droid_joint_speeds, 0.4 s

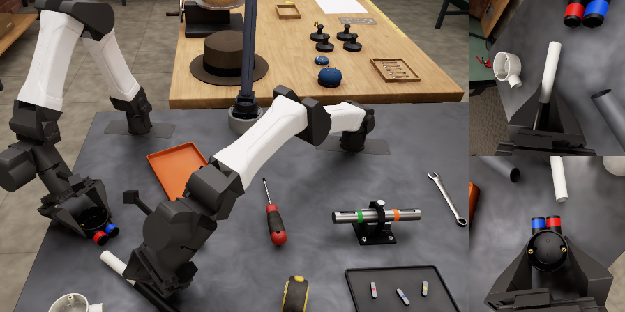R joints -15 17 120 35 61 105, 427 -276 18, 24 43 -87, 88 -48 0, 64. L joints 37 68 37 39 75 95, 531 -162 19, 30 -55 -78, -70 42 -57, 19. Camera 908 77 636, -76 -9 -64, -12 99 0

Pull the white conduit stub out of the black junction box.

[0.01, 0.01, -0.01, -0.02, -0.02, -0.01, 0.28, 0.01, -0.27, 0.28, 0.02, 0.02, 0.01, 0.88]
